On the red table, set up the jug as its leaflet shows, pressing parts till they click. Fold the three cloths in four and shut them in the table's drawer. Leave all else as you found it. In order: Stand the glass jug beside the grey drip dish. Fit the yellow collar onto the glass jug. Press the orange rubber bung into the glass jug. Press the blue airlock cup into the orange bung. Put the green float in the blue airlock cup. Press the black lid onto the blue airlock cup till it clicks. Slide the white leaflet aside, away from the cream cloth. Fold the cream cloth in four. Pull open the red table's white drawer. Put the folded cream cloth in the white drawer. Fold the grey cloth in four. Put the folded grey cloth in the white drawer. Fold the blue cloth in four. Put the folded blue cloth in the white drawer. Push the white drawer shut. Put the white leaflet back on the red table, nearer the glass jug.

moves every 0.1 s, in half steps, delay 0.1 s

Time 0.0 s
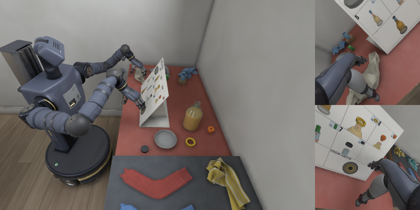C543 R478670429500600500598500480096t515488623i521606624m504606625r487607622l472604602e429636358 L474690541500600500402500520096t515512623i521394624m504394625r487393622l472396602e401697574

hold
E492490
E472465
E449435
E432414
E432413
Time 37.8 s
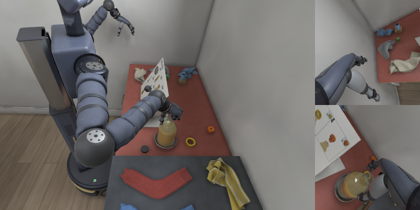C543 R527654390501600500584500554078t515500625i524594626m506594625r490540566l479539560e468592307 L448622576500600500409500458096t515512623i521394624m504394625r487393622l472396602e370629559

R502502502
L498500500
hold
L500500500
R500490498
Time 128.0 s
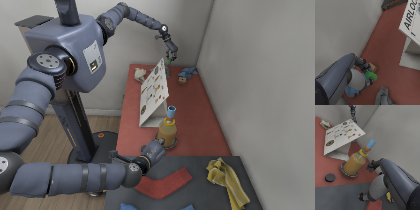C543 R510659344523591536549458576073t515503624i524590626m506591625r490540566l479540559e420594290 L538651548500600500420500560014t515469624i524440626m506440625r490457556l478458551e446578564

L501436484500498500500e484488501
L500434478e488490501
L500434474
L500434470
L499436464
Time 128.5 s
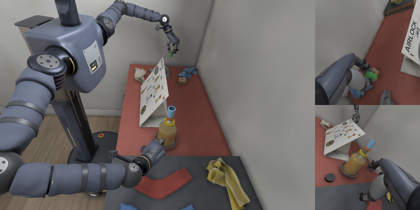C543 R510659344523591536549458576073t515503624i524590626m506591625r490540566l479540559e420594290 L538634543500600500420500559014t515469624i524440626m506440625r490457556l478458551e442574564

L499440458
L500444452500498500500
L500450448t500488496i498508497m500506497
L498458442
L497464436
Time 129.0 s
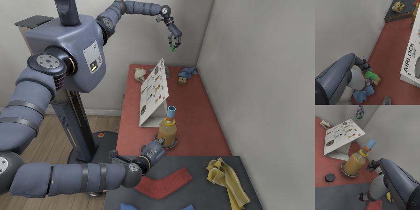C543 R510659344523591536549458576073t515503624i524590626m506591625r490540566l479540559e420594290 L538618531500600500419500559014t515470624i524440625m506440625r490457556l478458551e442574564

L499470432
L499476428
L498484422498498500500
L498488418
L498492416
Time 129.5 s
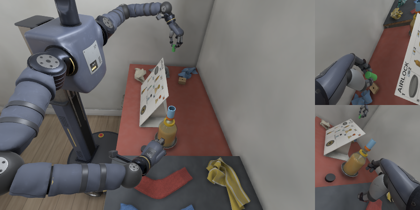C543 R510659344523591536549458576073t515503624i524590626m506591625r490540566l479540559e420594290 L537611512500600500419500558015t514470624i524441625m506440625r490457556l478458551e450581563

L497496414
L497498414t502486497
L497498412500498500500
L495500412
L495500412e567528457
